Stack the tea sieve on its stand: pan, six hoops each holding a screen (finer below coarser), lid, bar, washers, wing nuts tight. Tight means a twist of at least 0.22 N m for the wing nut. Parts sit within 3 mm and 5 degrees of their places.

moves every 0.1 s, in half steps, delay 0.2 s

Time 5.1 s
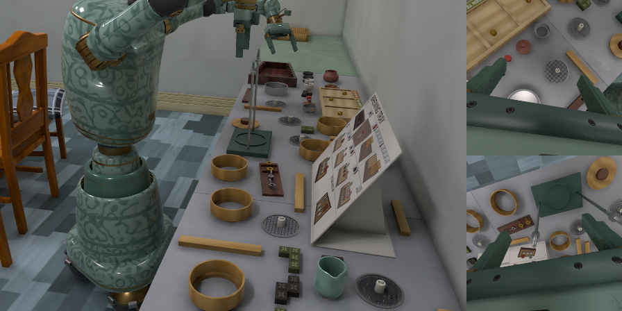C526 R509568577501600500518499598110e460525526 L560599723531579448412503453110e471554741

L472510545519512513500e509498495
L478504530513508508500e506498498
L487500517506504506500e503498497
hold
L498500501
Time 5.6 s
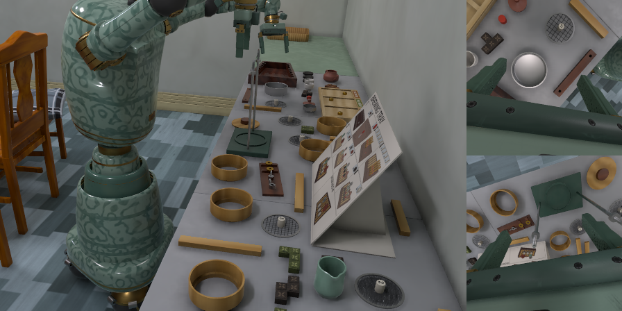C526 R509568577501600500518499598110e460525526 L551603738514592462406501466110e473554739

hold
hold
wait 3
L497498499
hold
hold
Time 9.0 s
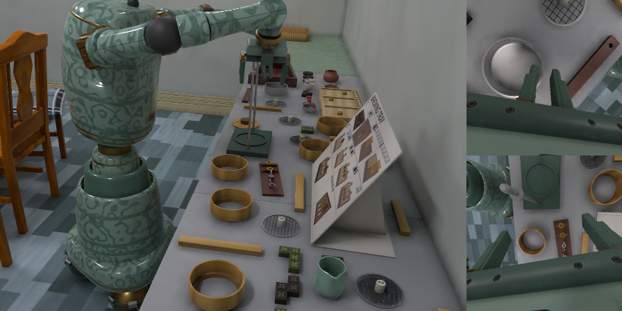C526 R525585555500594534600500501110e459546509 L545633737513592463406500467020e469565744

R512510484506520498500
R505504490
hold
R498500501500500500500
hold
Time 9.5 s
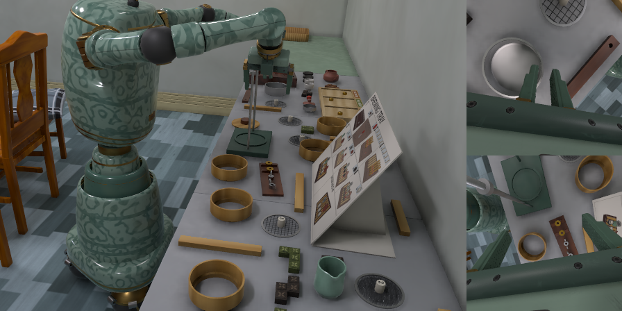C526 R528588550508592538598500481110e457551505 L545633737513592463406500467020e469565744

L500502500
L499516503
L497534505
R500498500 L496550506
L497554503
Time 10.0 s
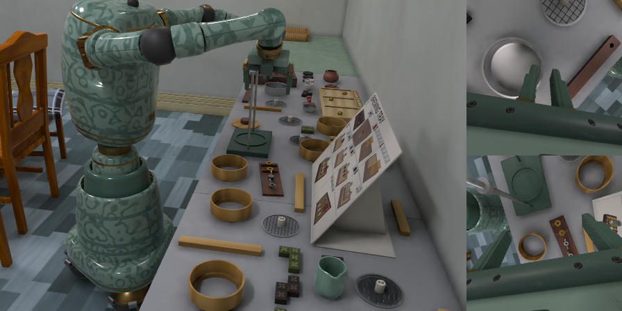C526 R528589550508592538598500480110e457551505 L545634737513592463406500467020e470566743

L499546503
L498532501
L498514501
hold
L500498500
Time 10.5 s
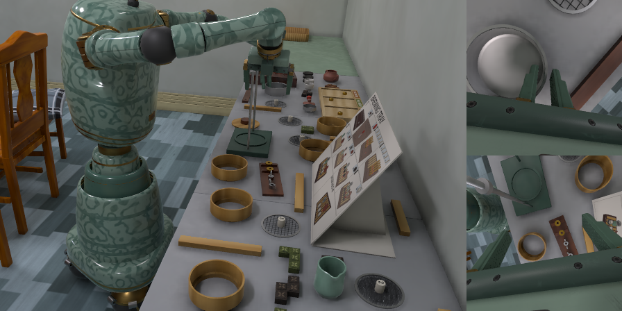C526 R528589550508592538598500481110e457551505 L545646738513592463406500467020e472570742

L500500500500500500480
hold
hold
hold
hold
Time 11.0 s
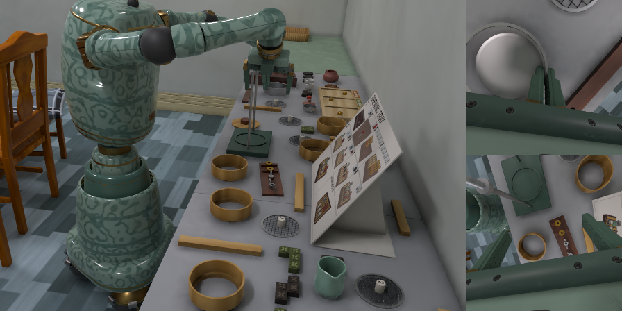C526 R528588550508592538598500481110e457551505 L545647738513592463406500467005e472571741

hold
L498478501
L499458498
L501444485
L502440468
L504436442e487466506
L508432422
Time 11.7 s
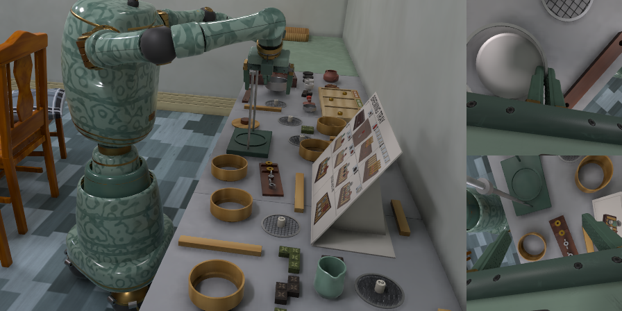C526 R528588550508592538598500481110e457551505 L545639736513592463406500467005e470568743

L510434408
L509440405
L501446401502500499500
L491450400
L479456397
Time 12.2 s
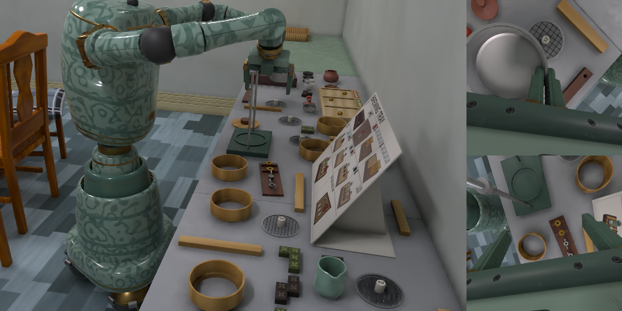C526 R528589550508592538598500481110e457550506 L548622714513592463406500467005e470561743

L469464399
L459472400
L451476400e503484497
L443482403e505482496
L437486405500498500500
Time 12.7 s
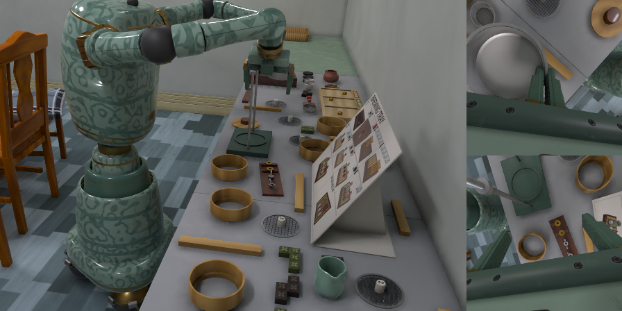C526 R528589550508592538598500481110e457550506 L541613687513592464406501466005e471557742

L435492410
L431496411
L427498412
L426500415
L425504417500498500500e528482470
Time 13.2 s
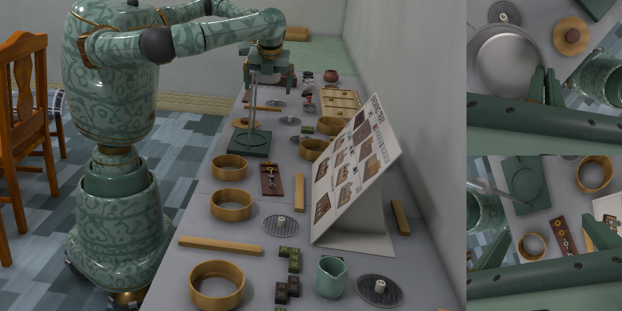C526 R528588550508592538598500481110e457550506 L525610662514592464406501466005e473553739

L423506418e535478459
L424506415e541480453
L428506414e547478438
L433510410499498498500
L439512408
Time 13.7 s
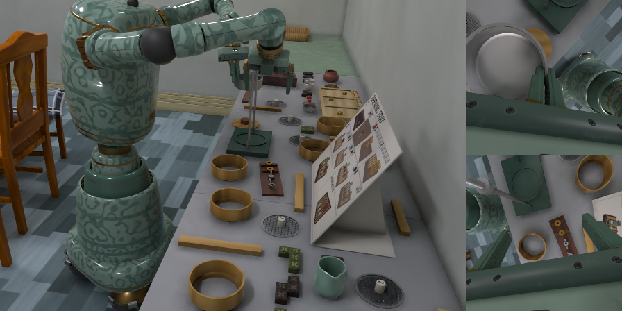C526 R528588550508592538598500481110e457551506 L505612639514592464406500465005e482549730

L444514405
L451516400
L464522396
L481526395e531508376
L506532397497498499500
